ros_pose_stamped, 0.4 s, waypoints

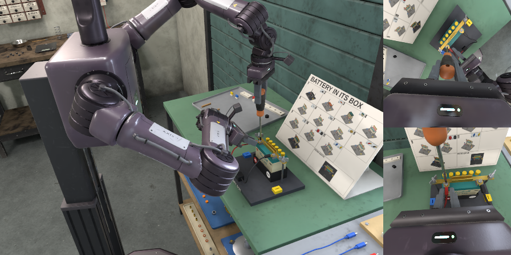R 506 76 136, 76 21 -62, 27 -96 0, 13. L 535 91 300, 0 0 -100, -63 -78 0, 31. Base. Camera 278 -887 814, 1 85 -52, 99 -7 -8
right_pose: {position: {x: 0.5060, y: 0.0763, z: 0.1357}, orientation: {x: -0.891, y: -0.122, z: -0.433, w: 0.060}}
right_gripper: {position: 0.0126}
left_pose: {position: {x: 0.5354, y: 0.0907, z: 0.2997}, orientation: {x: 0.943, y: -0.332, z: -0.001, w: 0.001}}
left_gripper: {position: 0.0308}
base: {forward: 0.0000, left: 0.0000, turn_left: 0.000}

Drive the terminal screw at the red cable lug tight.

right_pose: {position: {x: 0.5059, y: 0.0759, z: 0.1356}, orientation: {x: -0.891, y: -0.122, z: -0.433, w: 0.059}}
right_gripper: {position: 0.0125}
left_pose: {position: {x: 0.5337, y: 0.0862, z: 0.2992}, orientation: {x: 0.996, y: 0.089, z: -0.002, w: 0.001}}
left_gripper: {position: 0.0217}
base: {forward: 0.0000, left: 0.0001, turn_left: 0.000}
